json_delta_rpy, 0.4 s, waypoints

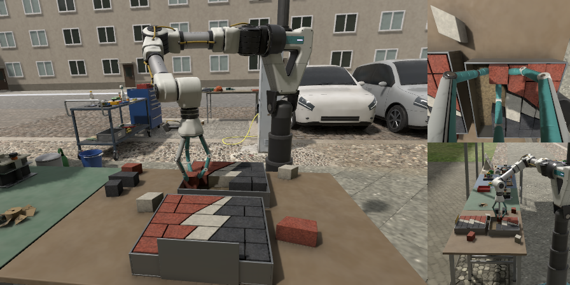R 288 -525 68, 0 0 -100, -59 80 0, 42, tips 0 -32 198, 26 16 199, -18 10 199. Base. Camera 1026 -657 404, -92 26 -28, 28 96 -2

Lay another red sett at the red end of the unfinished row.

{"arm": {"position": {"x": 0.1, "y": -1.0, "z": -0.5}, "rotation": {"roll": 0.0, "pitch": -0.2, "yaw": 0.1}, "grip": 0.28, "thumb": {"thumb_x": 0.0, "thumb_y": -4.3, "thumb_z": -0.4}, "index": {"index_x": 3.9, "index_y": 1.8, "index_z": -0.2}, "middle": {"middle_x": -3.0, "middle_y": 2.4, "middle_z": -0.4}}, "base": {"forward": -0.2, "left": -0.1, "turn_left": 0.0}}
